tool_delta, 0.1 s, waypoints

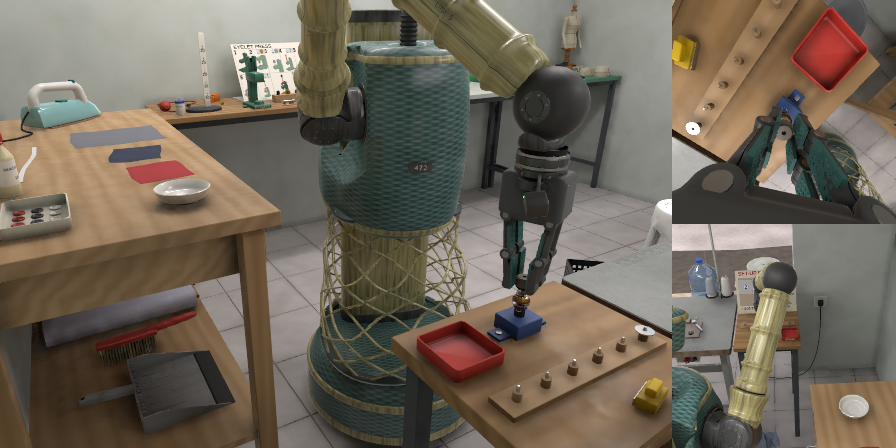R 258 329 618, 0 100 -1, -78 0 63, 18. Base. Camera 420, 0 38 93, 100 1 0

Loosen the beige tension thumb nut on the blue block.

R499501502500499414492 B501500500
